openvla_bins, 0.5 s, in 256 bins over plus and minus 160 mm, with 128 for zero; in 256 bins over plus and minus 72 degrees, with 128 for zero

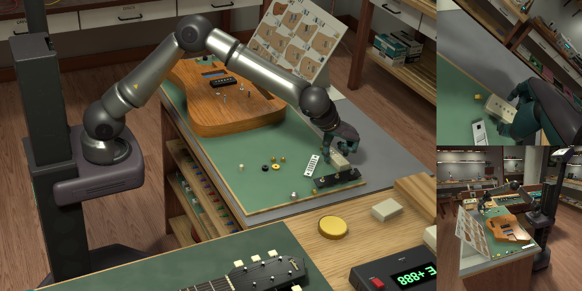R 332 26 1588, -2 82 58, 91 -22 35, 30, tips 15 16 125, 15 78 126, 6 44 74, -10 41 66, -21 39 60. Base. Camera 1831, 2 -81 -58

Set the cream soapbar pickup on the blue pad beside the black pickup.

128 128 128 128 128 128 53 128 134 128 128 122 128 128 128 128 128 128 128 128 128 128 128 128 128
